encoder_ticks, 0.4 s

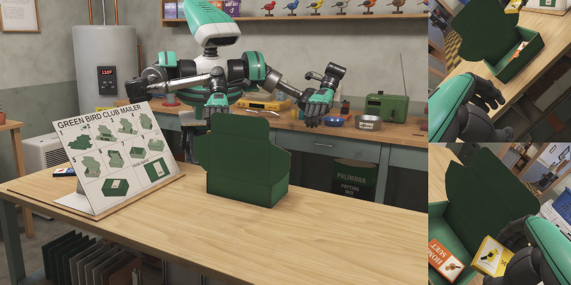R joints 87 28 -75 101 34 -93 80, 586 -46 201, 22 -1 -98, 95 -23 22, 51, tips 15 12 124, 21 78 126, 4 78 126, -13 78 122, -28 75 109. L joints 46 52 -10 95 84 -90 -33, 524 312 199, 4 -5 -100, -61 79 -6, 36, tips 15 -21 124, 21 -72 125, 4 -73 126, -12 -73 121, -28 -75 110. Torso joints 249. Base. Camera 1829 -293 522, -95 17 -28, 17 99 0
3035,2361,1191,3203,2433,994,2958,51,15,12,124,21,78,126,4,78,126,-13,78,122,-28,75,109,2567,2644,1929,3126,3005,1029,1672,36,15,-21,124,21,-72,125,4,-73,126,-12,-73,121,-28,-75,110,249,0,0,2048

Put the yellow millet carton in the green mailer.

3025,2142,1153,2835,2477,1045,2970,36,15,22,123,21,74,125,4,75,125,-12,76,121,-28,74,109,2566,2644,1929,3127,3006,1029,1672,36,14,-22,124,21,-72,125,4,-73,126,-12,-72,121,-28,-75,110,249,0,0,2048
